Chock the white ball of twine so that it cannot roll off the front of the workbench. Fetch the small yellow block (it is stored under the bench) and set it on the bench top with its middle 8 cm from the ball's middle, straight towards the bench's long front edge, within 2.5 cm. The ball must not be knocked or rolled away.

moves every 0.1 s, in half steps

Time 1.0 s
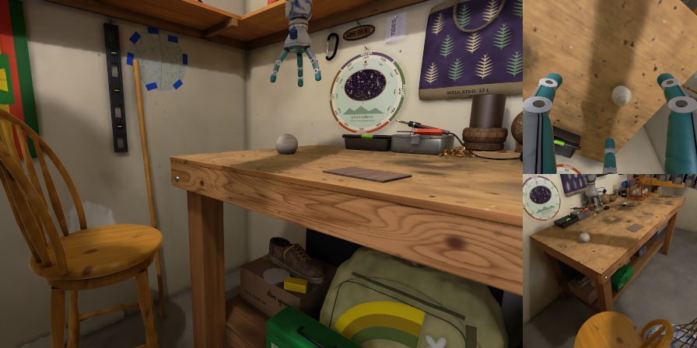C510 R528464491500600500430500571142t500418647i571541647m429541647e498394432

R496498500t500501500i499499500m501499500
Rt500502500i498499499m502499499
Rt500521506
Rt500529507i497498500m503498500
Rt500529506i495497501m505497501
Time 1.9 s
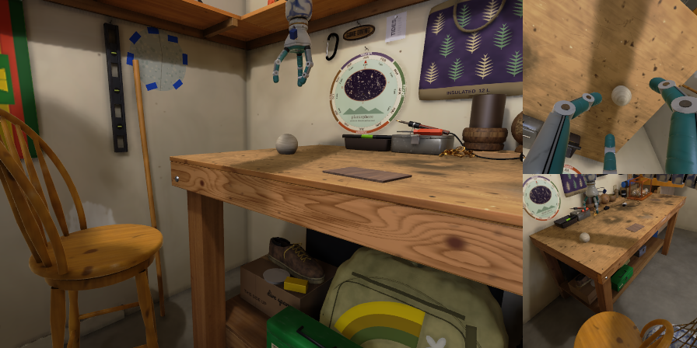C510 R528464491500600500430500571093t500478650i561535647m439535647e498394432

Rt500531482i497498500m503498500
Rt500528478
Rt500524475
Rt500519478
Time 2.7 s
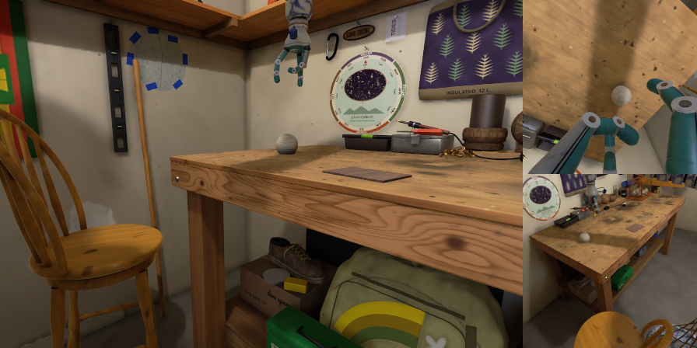C510 R528464491500600500430500571092t500529606i558533647m442533647e498394432

R496496500
R494496499t500499497
Rt500499496
hold
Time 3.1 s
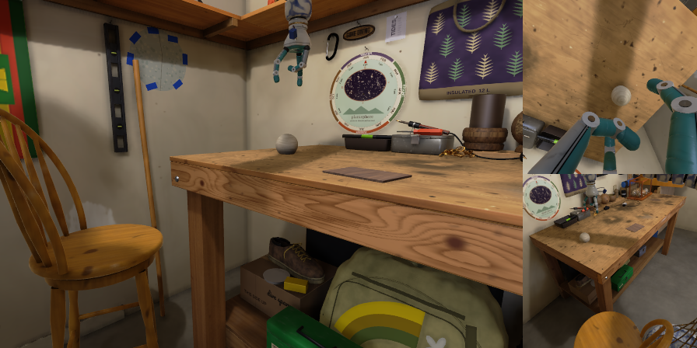C510 R527464491500600500430500571092t500528601i558533647m442533647e498394432

hold
Rt500500499
hold
R498498504502500501500
R503504515505504507500t500500501
R509514527509510514500
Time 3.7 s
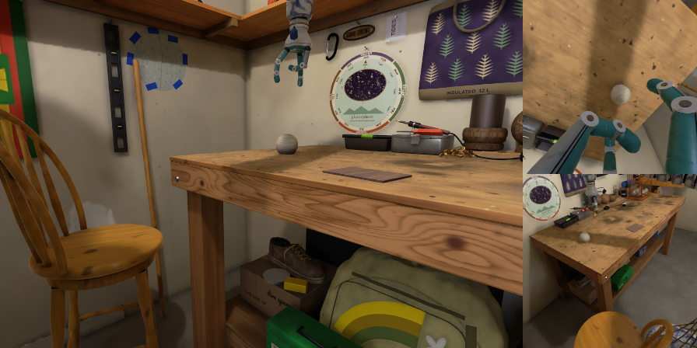C510 R528464492497600502431497572092t500528600i558533647m442533647e498394432

R509524539514514521500t500501502e534510522
R508528542518516527500
R504530540520518531500t500500498
R501530537524518532500t500499497
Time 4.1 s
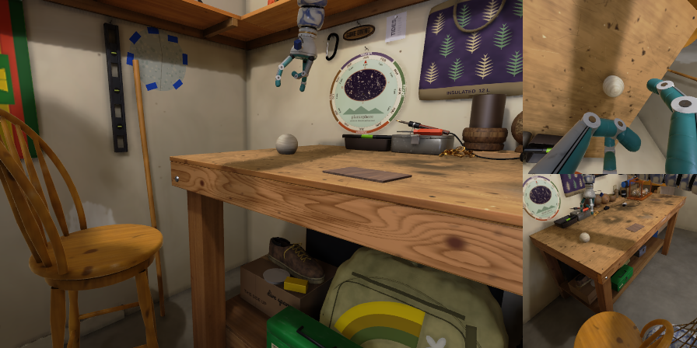C510 R529469500482598512440479577092t500528600i558533647m442533647e505398435

R499530533526518532500
R496530529528518533500
R493526526529518531500
R491526522532518530500
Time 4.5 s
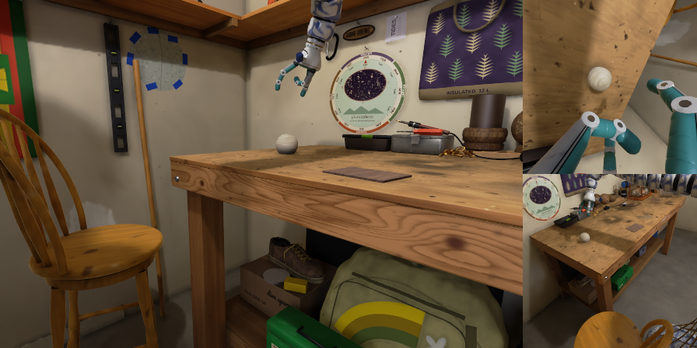C510 R529474506466589530455456578091t500527598i558533647m442533647e512408432

R487528516531518527500t500500501
R485526512530516525500
R480526508527516521500
R478520507526516516500t500500502
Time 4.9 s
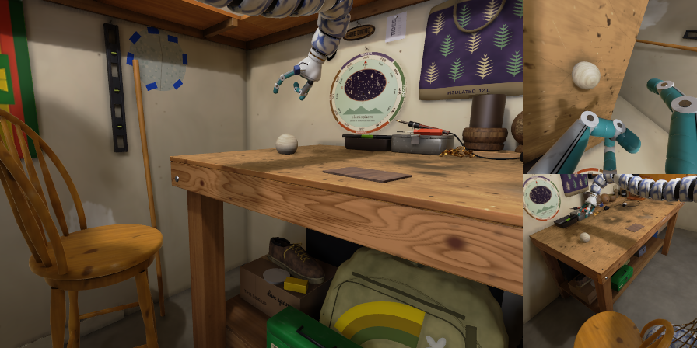C510 R526479508458577548469438572091t500527599i558533647m442533647e514426424

R476522503523516512500
R474516502520516508500t500501502
R472520497520516506500
R469518495517516502500t500500498
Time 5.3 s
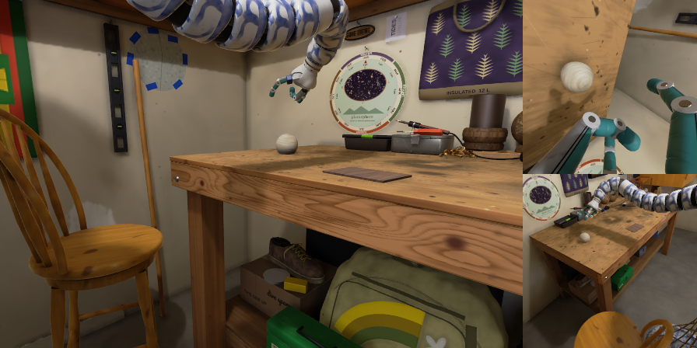C510 R523482509460568561479428567092t500528601i558533647m442533647e509446418

R470518493518518500500t500499497
R466518492516518499500
R465518489514518498500
R461518489513520496500
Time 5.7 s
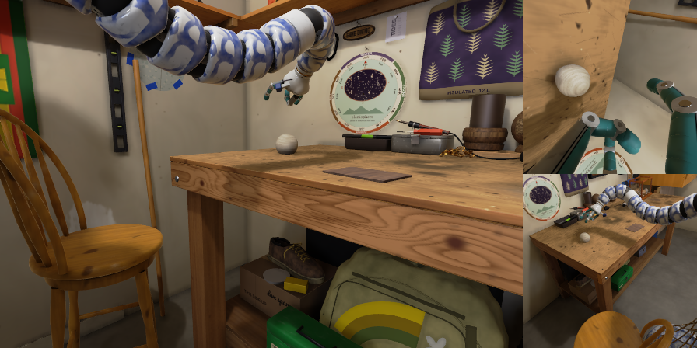C510 R518484508467563570485423562091t500527598i558533647m442533647e498462414

R455518486513522493500e423594479
R452518484514522489500e421594470
R446524479514522487500t500500501e415594463
R441524479514524485500e407592457
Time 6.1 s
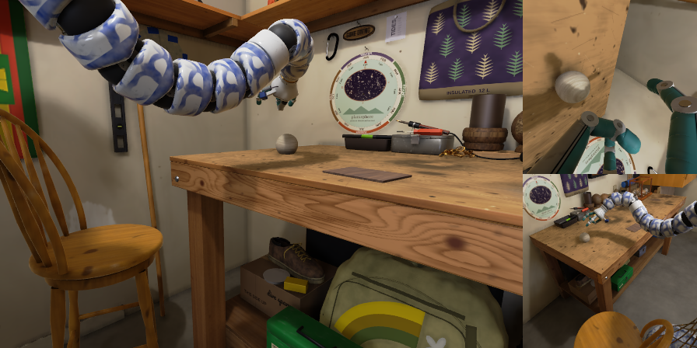C510 R512488505480559578489419558091t500527598i558533647m442533647e484478409

R442522477514524482500t500501502e411584450
R436524476513524480500e415578438
R435524473514524478500t500501502e420572423
R432524470514522478500e428566409
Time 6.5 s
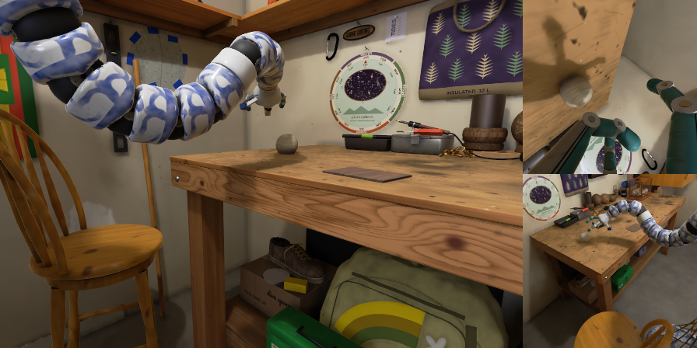C510 R503492501498554584488416553092t500528601i558533647m442533647e469491399

R431524469517520475500t500499498e439556396
R430526466516518474500t500499497e440548393
R426528464518516473500e432548400
R428528461518514473500
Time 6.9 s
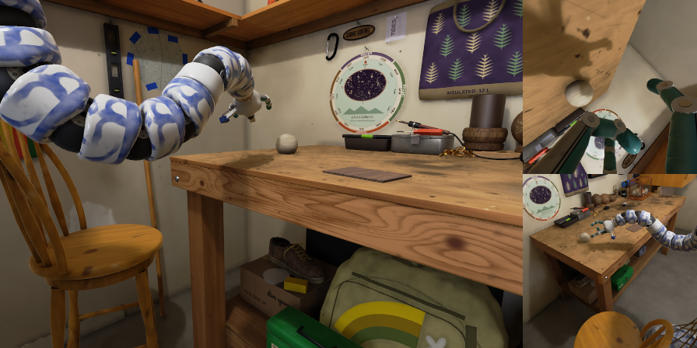C510 R490497494518544588480414547091t500527598i558533647m442533647e458500382

R430526457518512473500
R432530454518510473500
R432528449520508474500
R432528445522508475500t500500501
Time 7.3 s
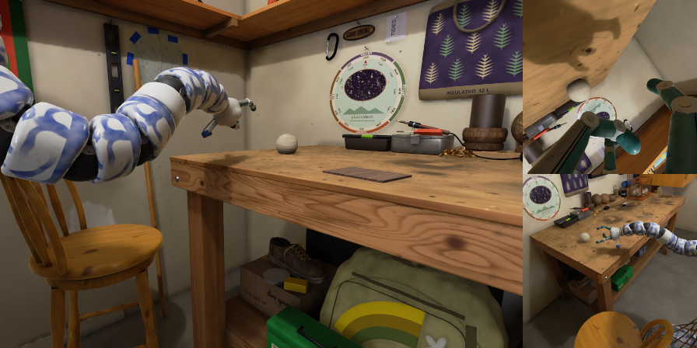C510 R479501486529531591470413539091t500527598i558533647m442533647e443509367

R431534437521506477500
R432536431521506481500t500500502
R430538426520506483500
R430542417519508485500t500501502
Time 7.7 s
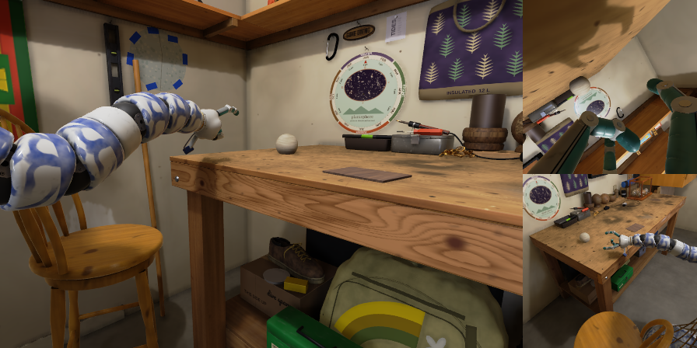C510 R469506475534518592463413531091t500527600i558533647m442533647e425518352

R429544411519508485500
R430550403517508489500t500500498
R432552400516506490500t500499497
R439552405513504493500
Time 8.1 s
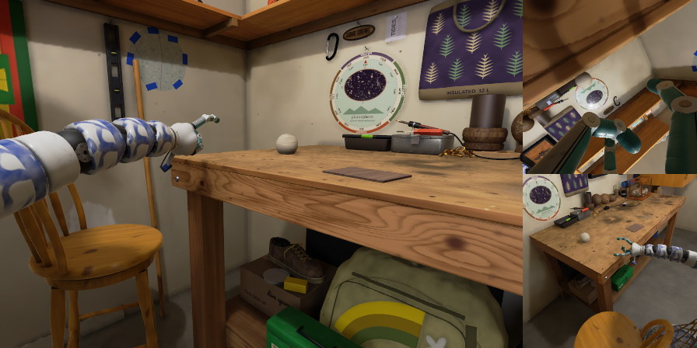C510 R456514457539505592457412523092t500527599i558533647m442533647e404523335

R444550413510504494500
R454542427
R463534441506502496500
R476520463
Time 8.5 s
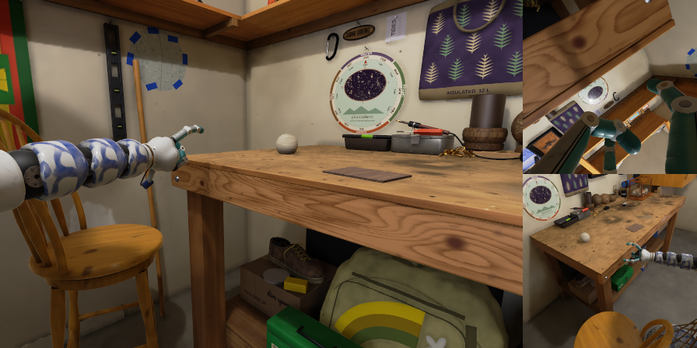C510 R449520446541500591456413520091t500527598i558533647m442533647e393523321

Rt500500501
hold
Rt500501502
hold
Rt500501502
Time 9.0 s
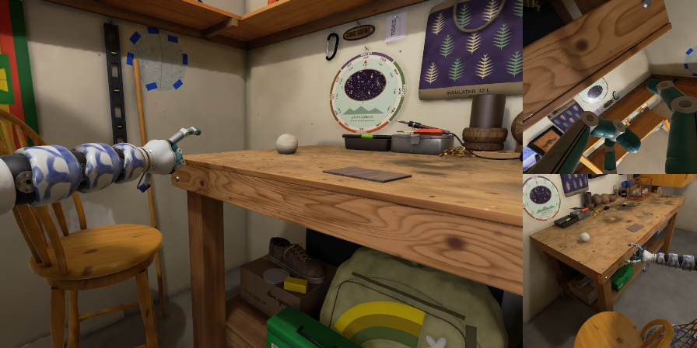C510 R447521443541499591455413519092t500528600i558533647m442533647e391523319

hold
Rt500499498
R501502503
hold
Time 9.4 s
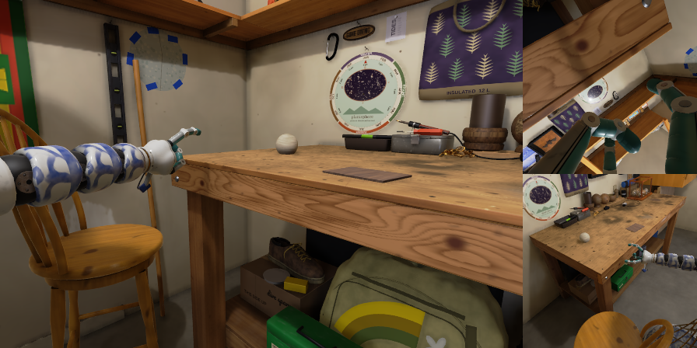C510 R447521443541499591455413519091t500527599i558533647m442533647e391523319

hold
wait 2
R499504502
R499512502t500500501e497512501
R499522502e497524501
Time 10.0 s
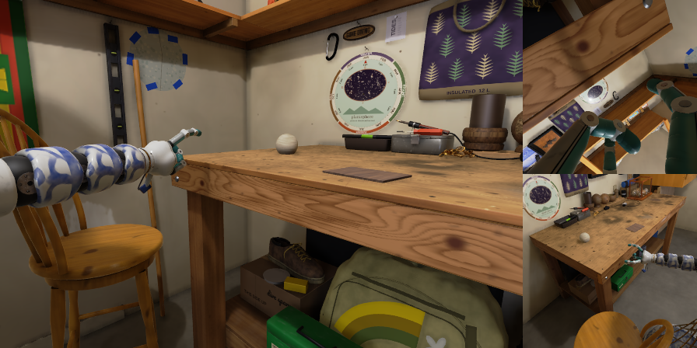C510 R448522443541499591455413519091t500527599i558533647m442533647e391524319

R497534501e497536501
R497542501t500501502e498544499
R497554501e500550500
R499560502e500554500
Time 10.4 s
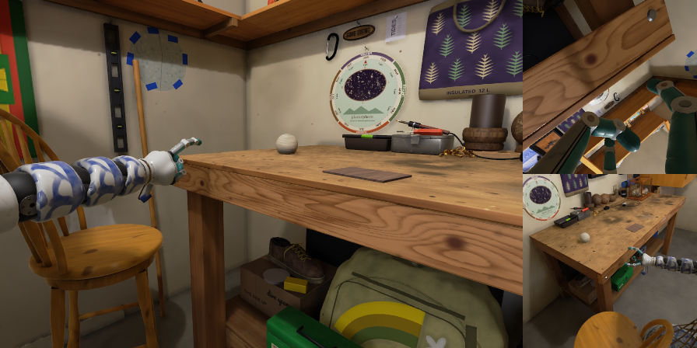C510 R448529443541499591455413519092t500528601i558533647m442533647e391531319

R499560502t500500498e500554500
R499556502t500499497e500552500
R499552502e500550500
R499552502e500550500
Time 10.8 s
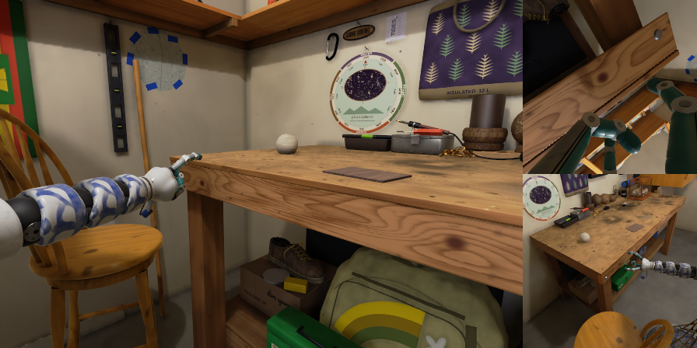C510 R448539443541499591455413519091t500527598i558533647m442533647e391540319

R499550502e498550499
R499552502e498552499
R500554500e498552499
R500552500t500500501e498552499
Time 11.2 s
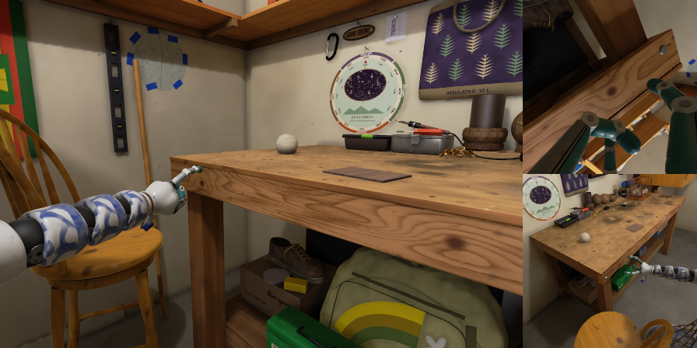C510 R448548443541499591455413519091t500527598i558533647m442533647e391549319

R499554502e498552499
R497552501t500501502e498552499
R497552501e498552499
R499550502t500501502e498552499
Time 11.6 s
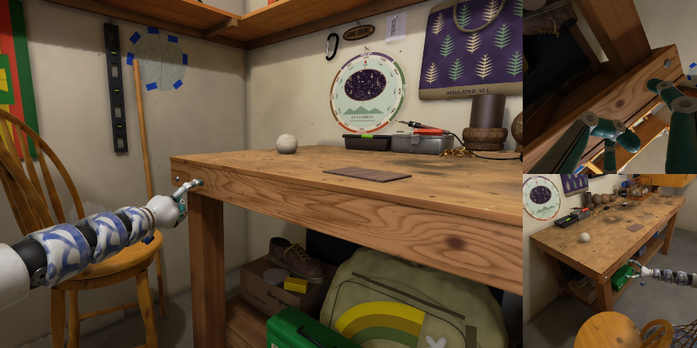C510 R448556443541499591455413519092t500528600i558533647m442533647e391558319

R499552502e500552500
R499550502t500499498e500550500
R499550502e500550500
R499550502e498550499
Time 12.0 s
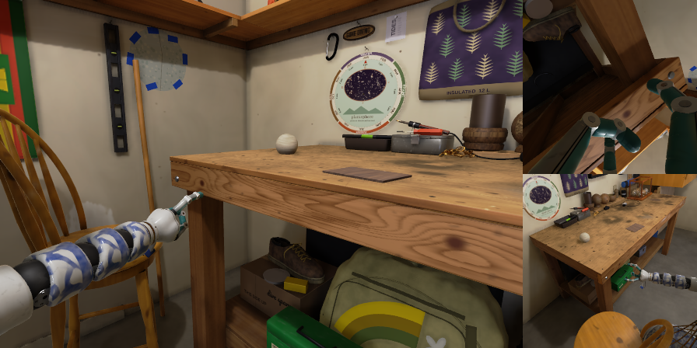C510 R448565443541499591455413519092t500528600i558533647m442533647e391567319

R500550500e498550499
R500550500e498550499
R500550500e498550499
R497552501e498552499
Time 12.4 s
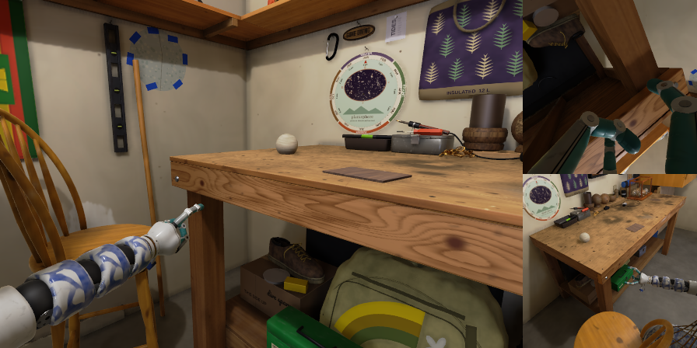C510 R448574443541499591455413519091t500527598i558533647m442533647e391576319

R497552501t500500501e497552501
R499550502e497552501
R499544502e497550501
R499536502t500501502e496544503
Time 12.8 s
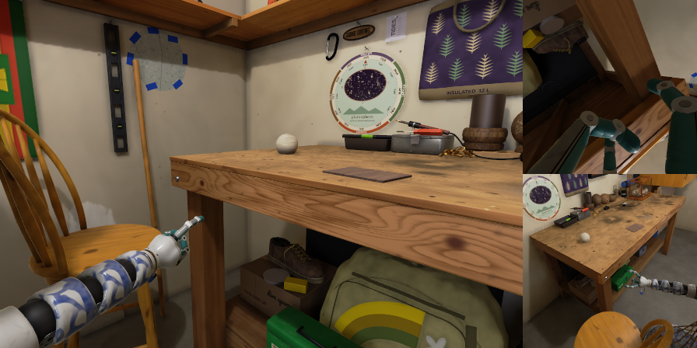C510 R448582443541499591455413519091t500527599i558533647m442533647e391585319

R499524502e503532499
Re504516497
Rt500500498
R497502501t500499497
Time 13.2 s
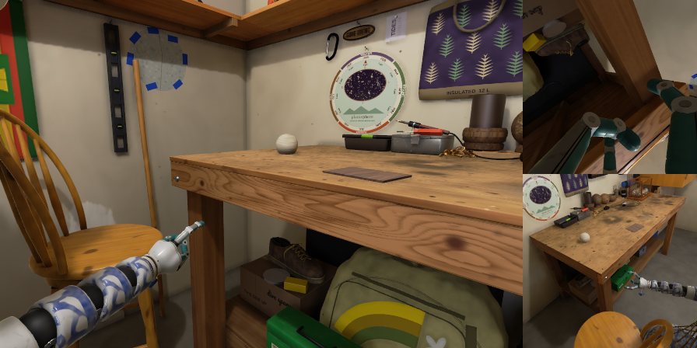C510 R448586443541499591455413519092t500528601i558533647m442533647e391589319

hold
hold
hold
R519516512497502505500
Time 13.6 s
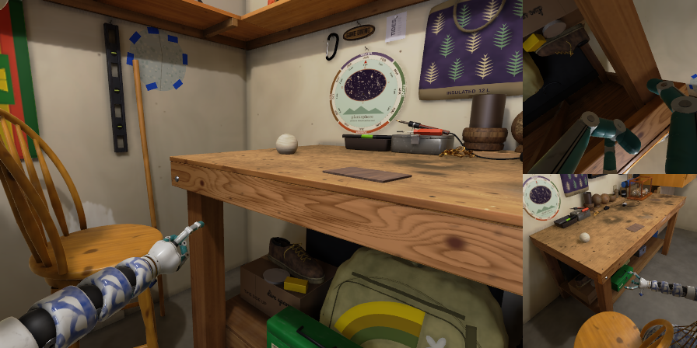C510 R448586444541499591455413519091t500527598i558533647m442533647e391589319

R541530526494502508500
R563546539491502513500t500500501
R577558547487504516500
R588566552485504521500t500501502
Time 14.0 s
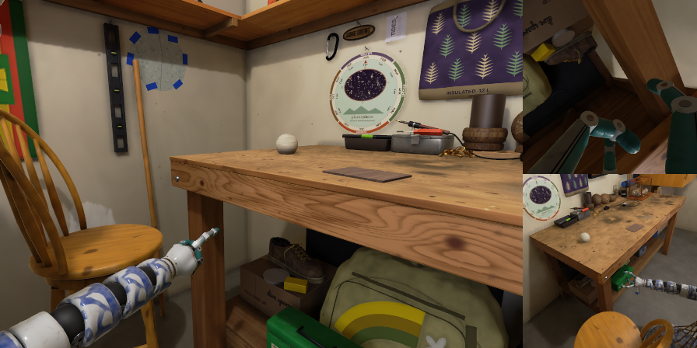C510 R458595450542507590462411524091t500527599i558533647m442533647e397591326

R595568551481504524500
R601566552479504527500t500501502
R605566550476504528500
R609566545475506532500t500499498e574502592
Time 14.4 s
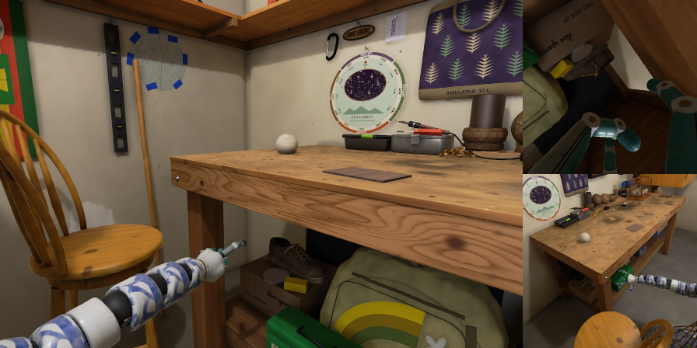C510 R476607459541523588477409535092t500528601i558533647m442533647e411593338

R611562542472506533500t500499497e575498599
R611558537470506536500
R610560532469506538500
R606554530470508536500
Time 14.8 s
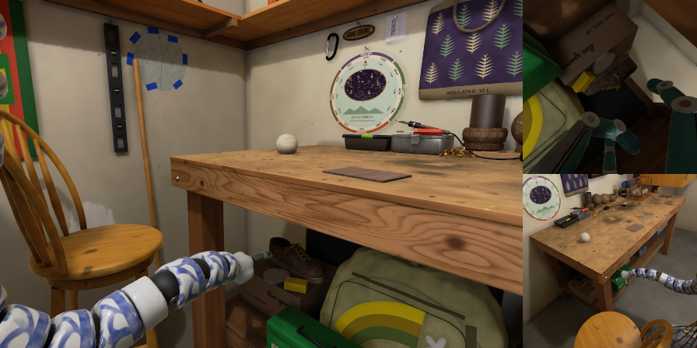C510 R495619465537545581497413550091t500527598i558533647m442533647e425593355

R599550526471508535500
R592548527469508534500
R587548527470506532500t500500501
R578546527474506529500
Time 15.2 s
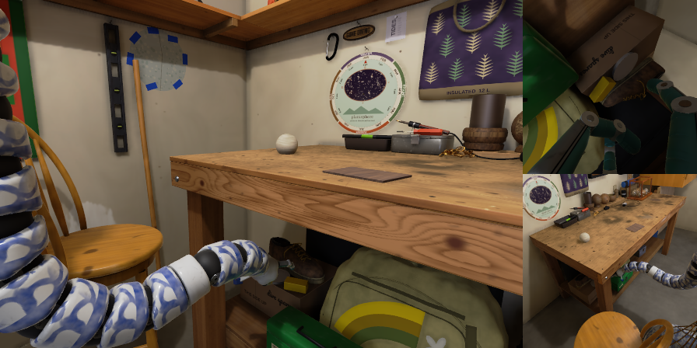C510 R509627470530562572513422562091t500527598i558533647m442533647e442589371

R571542528476506524500t500500502
R556536527481504519500t500501502
R542530524484504514500t500501502
R528518516488502510500
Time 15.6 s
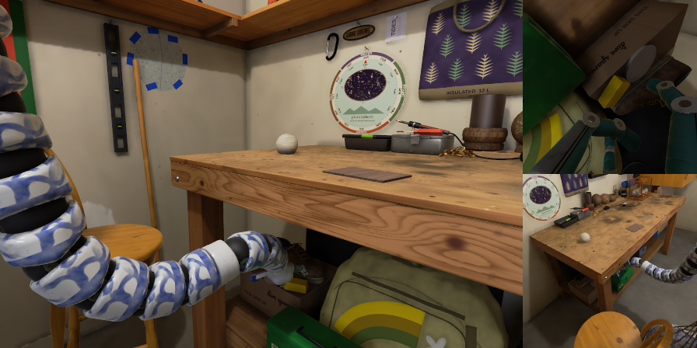C510 R520634474524573564524432569092t500528601i558533647m442533647e456584383

Rt500499498
Rt500499497
hold
hold
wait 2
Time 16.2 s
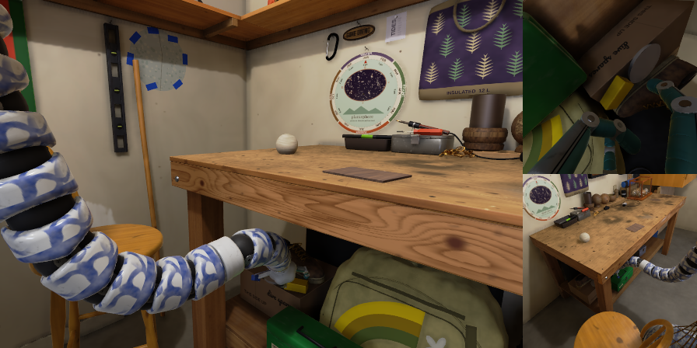C510 R522636475522576561526435571091t500527599i558533647m442533647e458582385

hold
Rt500500501
R500496500
Rt500500502
Rt500501502
R498498499t500501502
hold
Rt500499498
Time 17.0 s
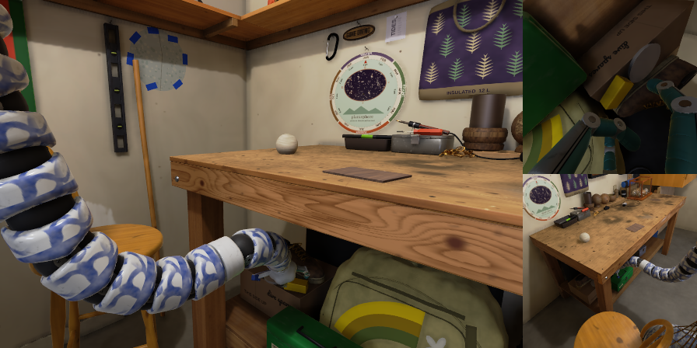C510 R522636475522576561526435571092t500528601i558533647m442533647e458582385

R503502504t500499497
R511514514496500500500
R519526528492502503500
R527538539488502505500
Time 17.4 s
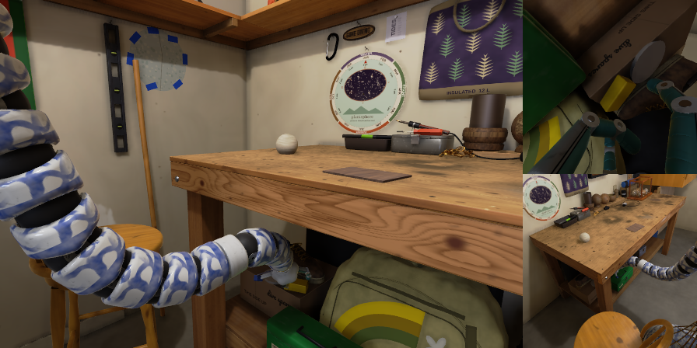C510 R524638477522577560526436572091t500527598i558533647m442533647e460581388

R527546543487502504500
R523546539489500503500
R518540534493500501500t500500501
R513534527
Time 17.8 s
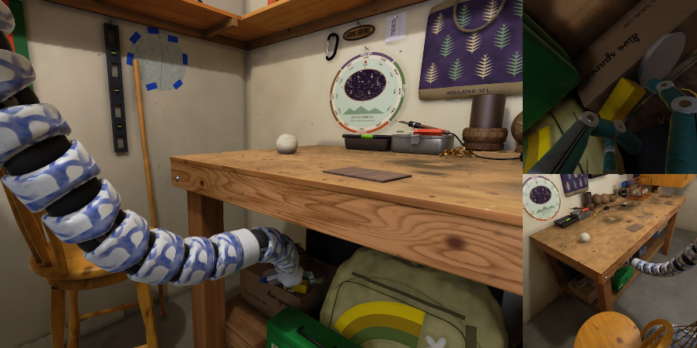C510 R528646484520581555528441576091t500527598i558533647m442533647e467577399

R508526520t500500502
R504512513t500501502
hold
hold
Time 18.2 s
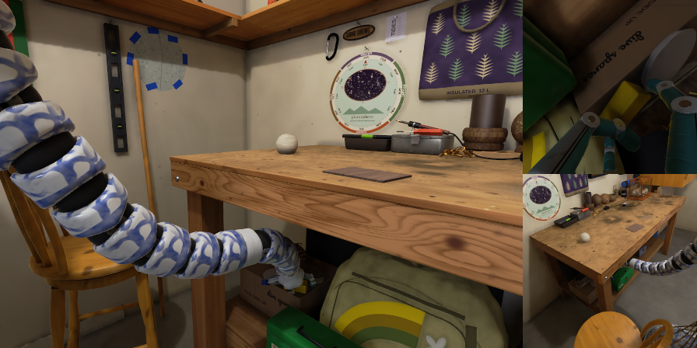C510 R529650487520581554528442577092t500528601i558533647m442533647e469576403

Rt500499498
hold
Rt500499498i497498500m503498500
Ri481489501m519489501
hold
Ri489494503m511494503
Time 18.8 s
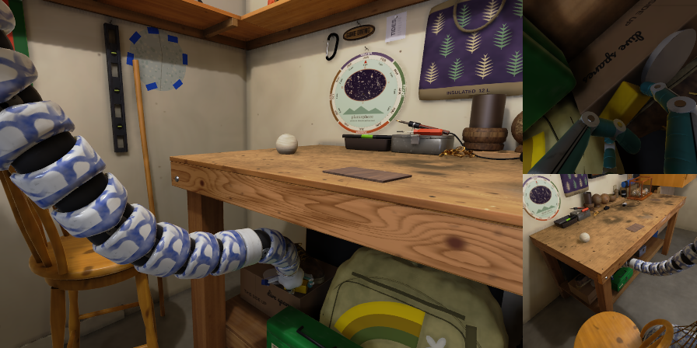C510 R529650487520581554528442576076t500527598i549527648m452527648e468576403

Ri492497504m508497504
Rt500500501
hold
hold
Rt500501501m508498501
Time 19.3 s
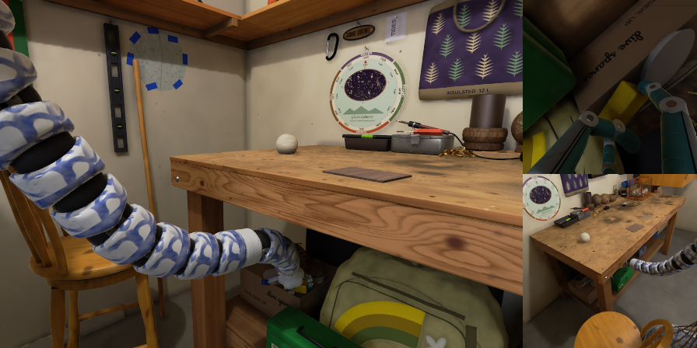C510 R529649486520581555528442576076t500528601i549526651m452526652e468576403

Rt500501502
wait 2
R497482496
R495464493
R487448482501502498500
R476446472502504496500
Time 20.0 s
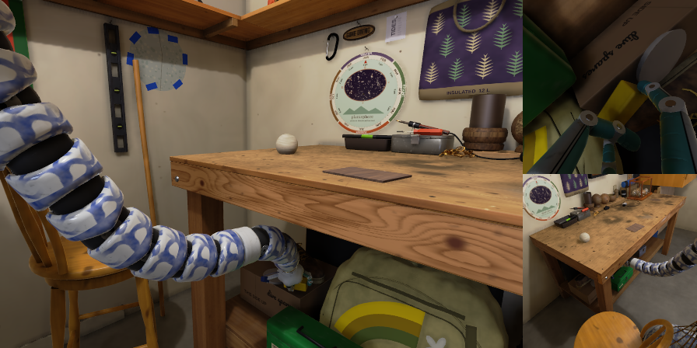C510 R528645485521581554528442576076t500528601i549525651m452525652e467577400

R462446465505506491500
R450454458506508488500
R436460454508510484500
R430464453509512482500
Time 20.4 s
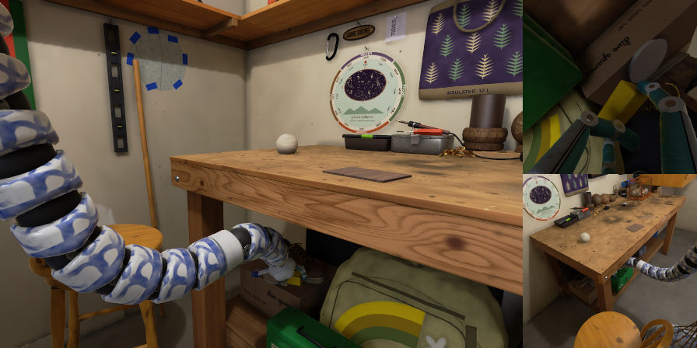C510 R523637480527579556528438574076t500528601i549525651m452525652e456582390

R424466452509512482500
R419472447511510483500
R417470446514510482500
R416470445515508480500
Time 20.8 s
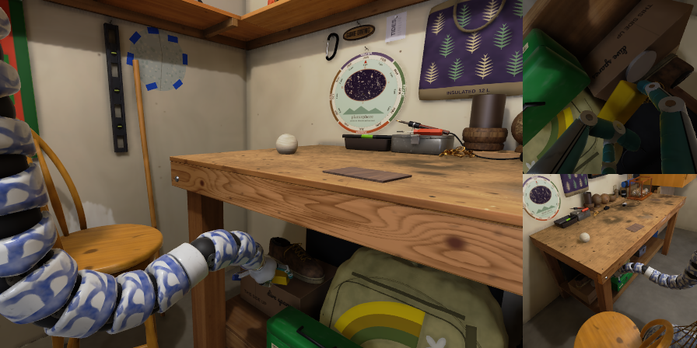C510 R509631470539571558526431568076t500528601i549525651m452525652e438588378

R411472441515508480500
R410468438516506481500
R406472434518504482500
R404470433517502484500
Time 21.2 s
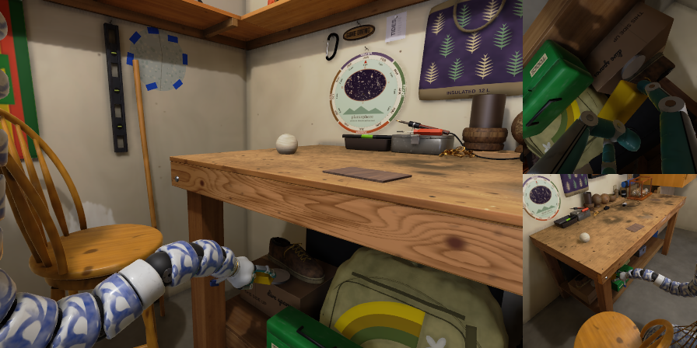C510 R494626459549562562521423560076t500528601i549525651m452525652e418592364

R403468430519500485500
R402468425521500486500e403500383
R400468424523498487500e408496376
R399464425523498490500e414490375
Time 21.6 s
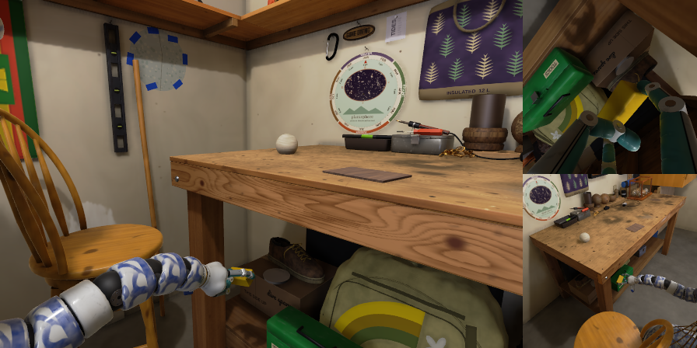C510 R477620447553550568515415551075t500528601i549525651m452525652e401592345

R400466424522498491500
R409470428522496493500
R418472436522496493500
R431476446518496496500
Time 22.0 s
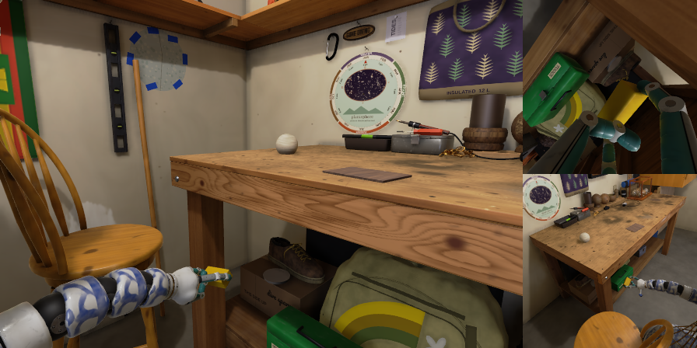C510 R463615435554541574511410542076t500528601i549525651m452525652e386589327

R445482458515498497500
R466488474
R484496487
hold
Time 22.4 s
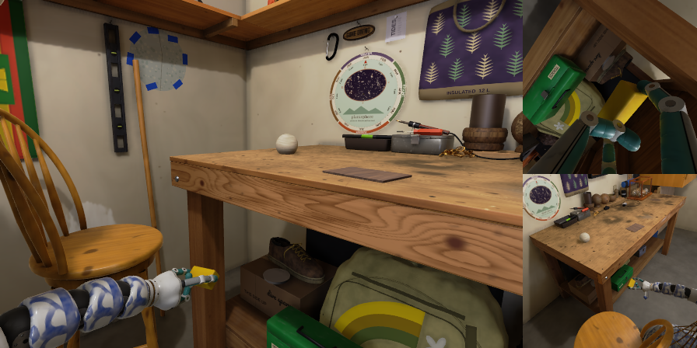C510 R455612429554534577509407535075t500528601i549525651m452525652e379587319

hold
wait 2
R499500502
R499502502
hold
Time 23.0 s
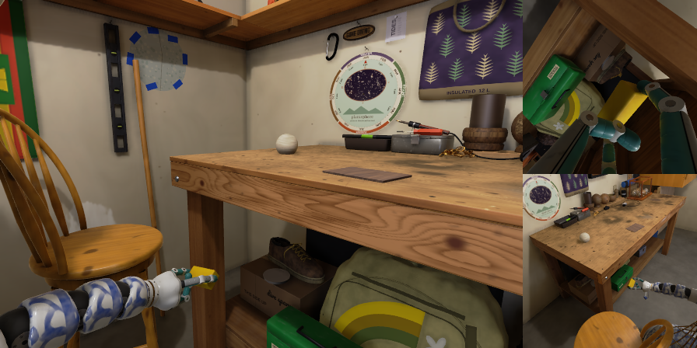C510 R455612429554533577509406534075t500528601i549525651m452525652e379587319

hold
R499500502
hold
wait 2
R499498502
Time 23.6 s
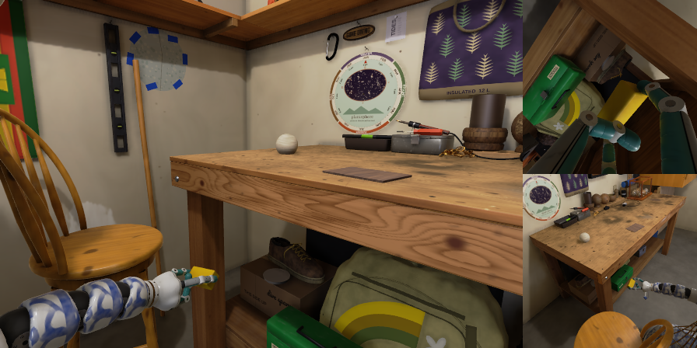C510 R455612429554533577509406534076t500528601i549525651m452525652e379587319

R499492502e505492496
R499484502e505484496
R500476500e504474497
R500468500e501466498
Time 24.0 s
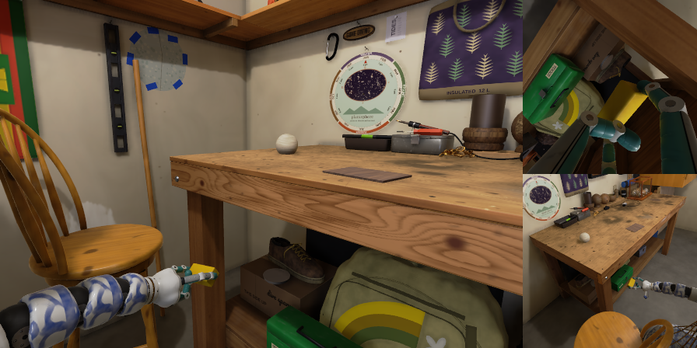C510 R455610429554533577509406534076t500528601i549525651m452525652e380585319

R500460500e500458500
R499450502e500452500
R499442502e500448500
R499436502e501446498
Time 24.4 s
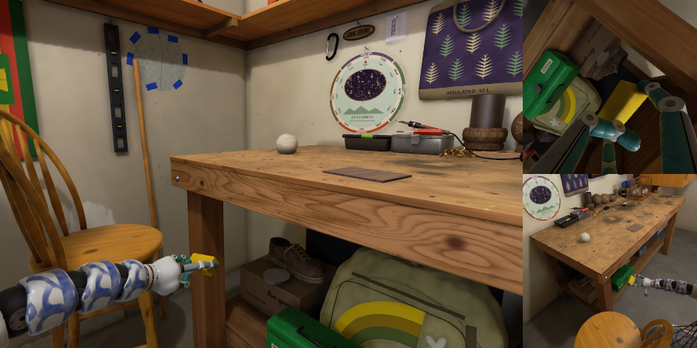C510 R455600429554534577509406534075t500528601i549525651m452525652e380577319

R497440501e501446498
R497444501e498446499
R500446500e498446499
R500446500e500446500
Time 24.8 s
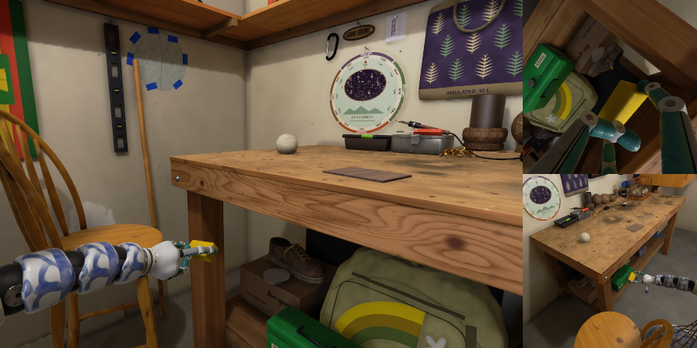C510 R455592429554534577509406534076t500528601i549525651m452525652e380568319

R500446500e501446498
R499446502e500446500
R499444502e500446500
R499446502e500448500
